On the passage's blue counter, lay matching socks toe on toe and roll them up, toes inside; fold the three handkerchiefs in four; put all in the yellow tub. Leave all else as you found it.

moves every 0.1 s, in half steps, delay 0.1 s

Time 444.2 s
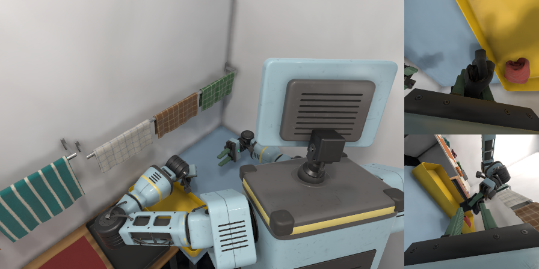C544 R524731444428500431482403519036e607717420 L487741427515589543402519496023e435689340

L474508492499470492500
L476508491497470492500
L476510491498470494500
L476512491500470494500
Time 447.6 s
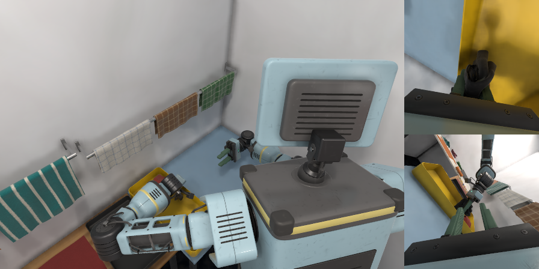C544 R524731444428500431482403519036e607717420 L471758421499587549436537433023e435688331

L503514495501500497500
L503512497503500497500
L501512496
L501512496503500497500
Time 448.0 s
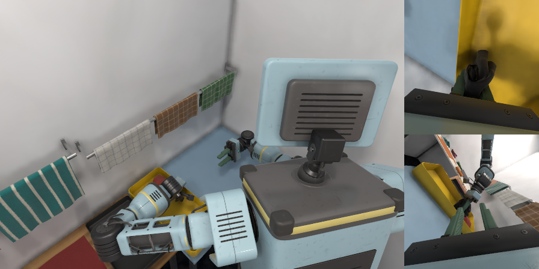C544 R524731444428500431482403519036e607717420 L472761421501586550437540433023e435688330

L501512496
L499512496503498497500
L499510496
L497510497504500499500
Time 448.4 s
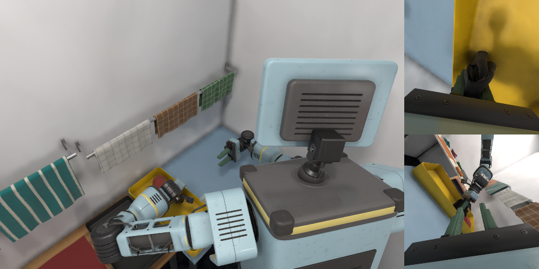C544 R524731444428500431482403519036e607717420 L472763420502586552438542434023e435688329

L496510495503500497500
L496512493503500497500
L495512491503500497500
L493510492
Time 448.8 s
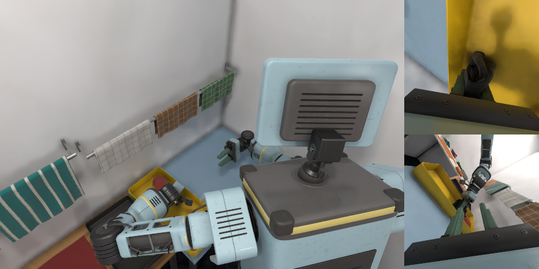C544 R524731444428500431482403519036e607717420 L471766419504584554439545435023e435688328

L494510494503500497500
L494510494
L494510494503500497500
L494506494
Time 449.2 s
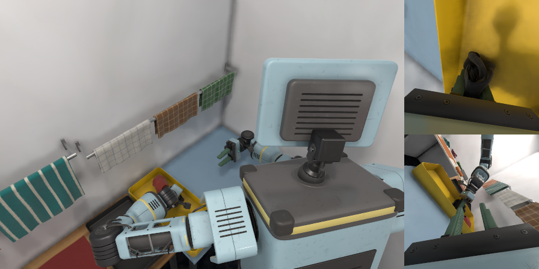C544 R524731444428500431482403519036e607717420 L470768417506583556440547436023e435687327

L496506495503500497500
L499506496
L499506498503500497500
L500502500505500496500
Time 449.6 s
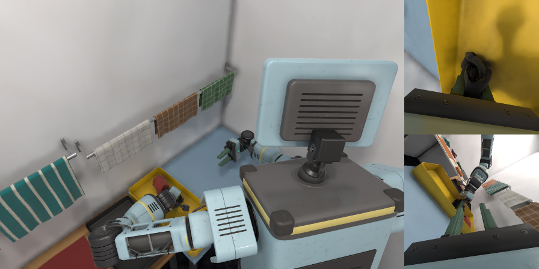C544 R524731444428500431482403519036e607717420 L469770416507582557440550437023e434686326

L500502500504500494500
L500502500504500494500
hold
hold
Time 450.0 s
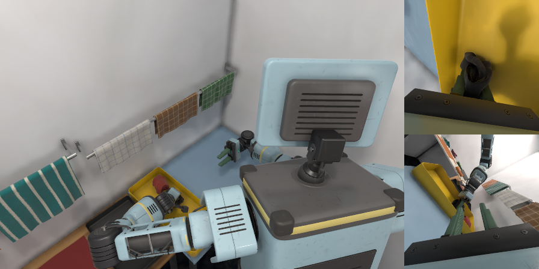C544 R524731444428500431482403519036e607717420 L469770416510579560442554439023e434685325

hold
hold
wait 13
L497500499494500506500
L494500496487500513500
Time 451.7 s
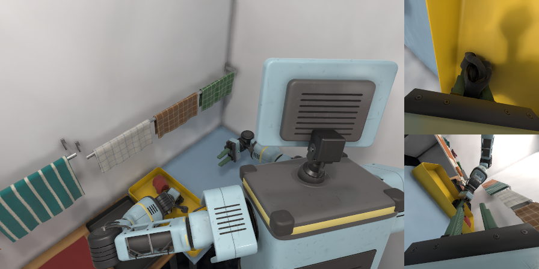C544 R524731444428500431482403519036e607717420 L469770416510579560442554439023e434685325

L494498494484500516500
L493498492482500517500
L493498492482500517500
L492500490482500517500
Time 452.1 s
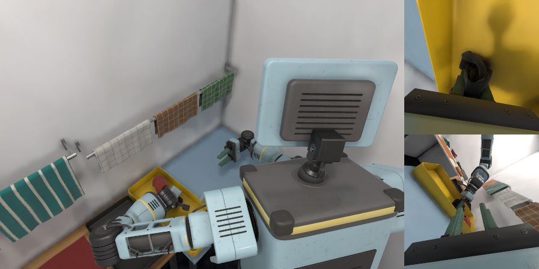C544 R524731444428500431482403519036e607717420 L468770415502586551437541434023e435687327

L492502490481500519500
L490502489478500522500
L490500489476500523500
L489500487476500523500
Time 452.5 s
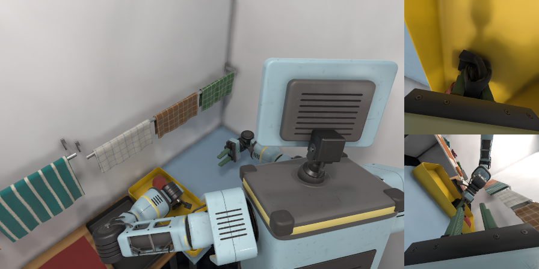C544 R524731444428500431482403519036e607717420 L466770412487592536433519429023e435691330

L489502487476500523500
L489500487476500523500e508522537
L492500488478500522500e510522537
L490498491479500520500
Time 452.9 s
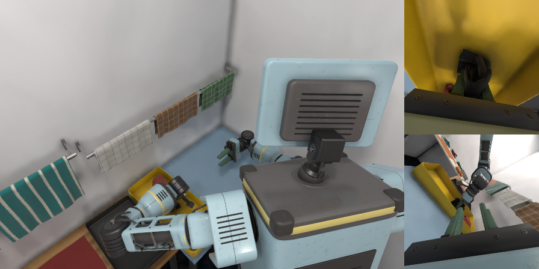C544 R524731444428500431482403519036e607717420 L464770409472594520431495427023e437696337

L492500490479500520500
L492500490479500520500
L492500490481500519500
L492498490481500519500
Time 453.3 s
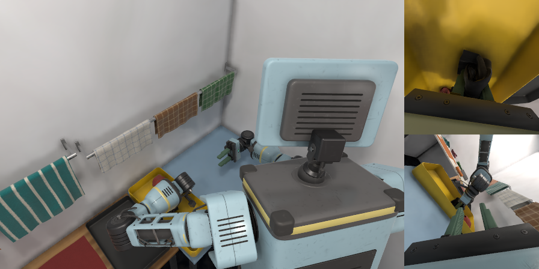C544 R524731444428500431482403519036e607716420 L462770407458591506434474430023e440701343

L492498490481500519500
L492498494482500517500
L497500497489500510500
hold
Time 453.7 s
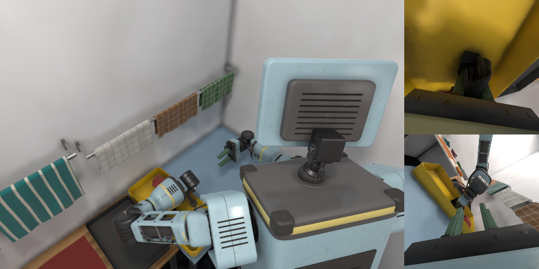C544 R524731444428500431482403519036e607716420 L460769405448585494438457434023e442705349

hold
hold
hold
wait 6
L499500498498500501504
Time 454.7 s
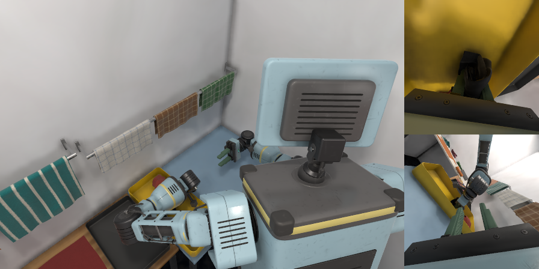C544 R524731444428500431482403519036e607716420 L461769405447585494438457434023e443706350

L497500499
L497500499500500500504
hold
L500500500500500500504
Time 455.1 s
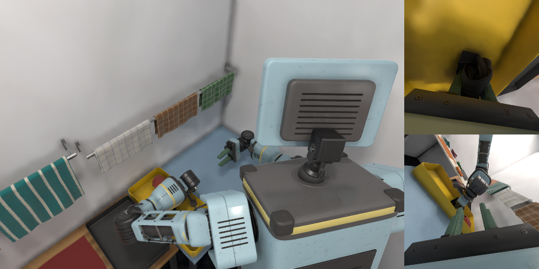C544 R524731444428500431482403519036e607716420 L460769405447584493438456435031e443706350

L500500500
L500500500500500500504
hold
L500500500500500500504
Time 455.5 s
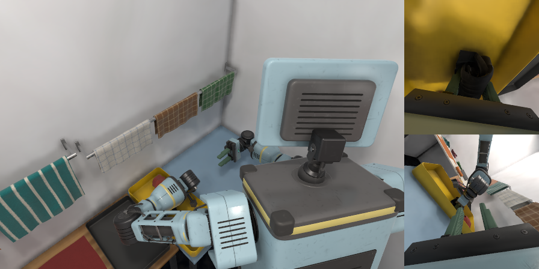C544 R524731444428500431482403519036e607716420 L460769405447584493438456435039e443705350

hold
R500500500 L500500500500500500504
L500498500
L500498500
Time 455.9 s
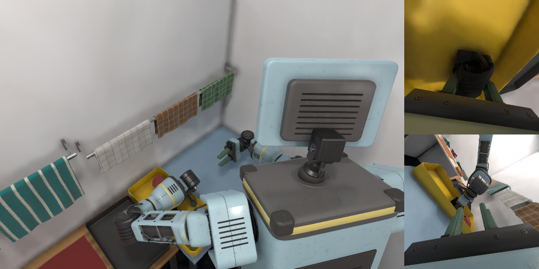C544 R524731444428500431482403519036e607716420 L460769405447584494438456435046e443705350

L502496499501500497500
L504492501505500496500
L509488501506500494500
L511484501506500494503
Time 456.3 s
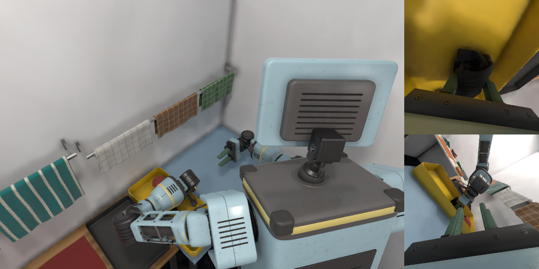C544 R524731444428500431482403519036e607717420 L461767405449586496437459434047e442705349

L511482501506500494500
L511480501506500494500
L510476499505500496500
L506474500507500496500
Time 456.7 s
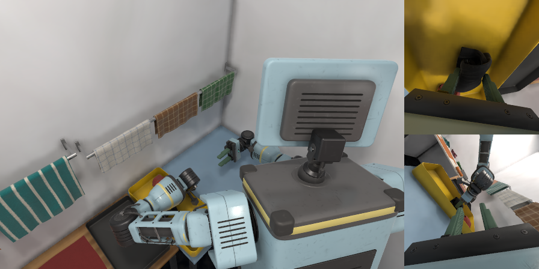C544 R524731444428500431482403519036e607717420 L463763405453588500436465432050e441703347

L505474503509500490500
L505470503514500485500
L503466501516500484500
L503460503516500484500
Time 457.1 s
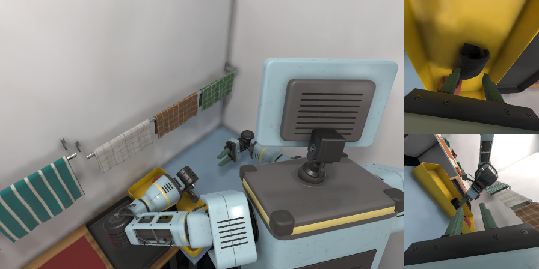C544 R524731444428500431482403519036e607717420 L464757405460591507433476429050e438698344

L503456503516500484500
L503452503516500484500
L503450501516498484500
L503450501514498487500
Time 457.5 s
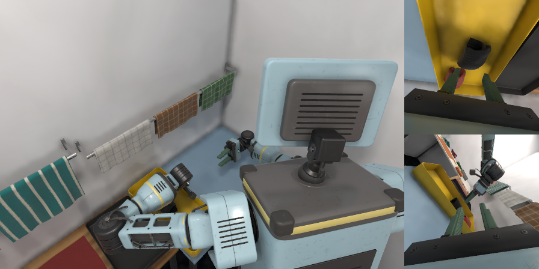C544 R524731444428500431482403519036e607717420 L465747406470594518431492428050e435689336

L501468502509500490500
L500488500
L500500500
hold
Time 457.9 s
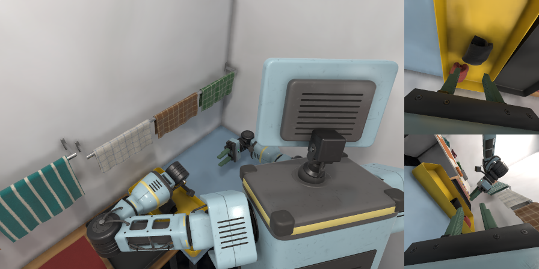C544 R524731444428500431482403519036e607717420 L465742406476594524431500427050e434682331

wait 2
B500500504
B500500517
B500500534
B500500550
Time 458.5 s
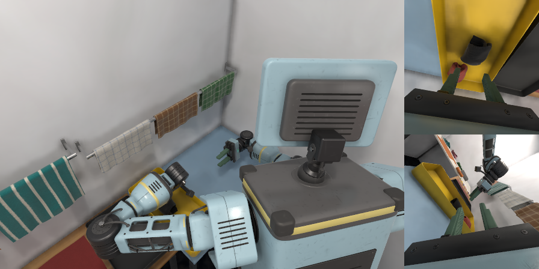C544 R522731443429500429482403519036e606717420 L464742404475594523433500426050e434682329

B500500560
B500500566
B500500565
B500500557
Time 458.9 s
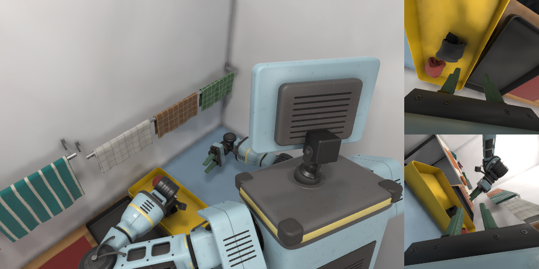C544 R505731431442500418479403515036e591717423 L454742383471594519446500416050e437682304

B500500545
B500500529
hold
hold
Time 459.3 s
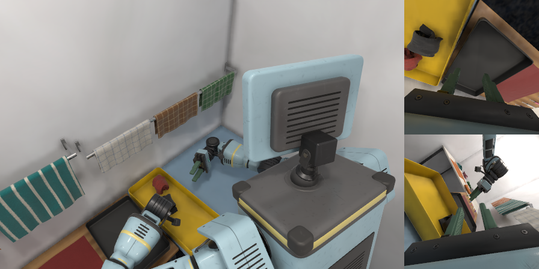C544 R492731420454500411477403512036e578716424 L449742365469594515459501409050e443682284

R501498502501502502500 B500500500
R501488508510506509500
R503478514519512519500
R505472520525516523500
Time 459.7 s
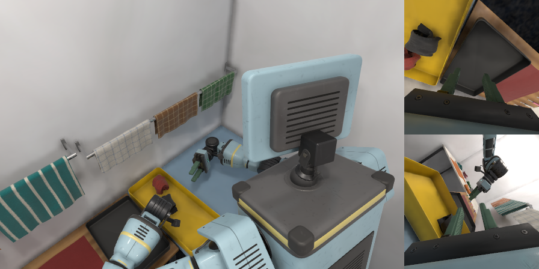C544 R492730420453501412480403510036e580718424 L449742365469594514459500409050e443682284

R507472521527516523500
R505470521527516523500
R503472522526514521500
R503474522526514521500
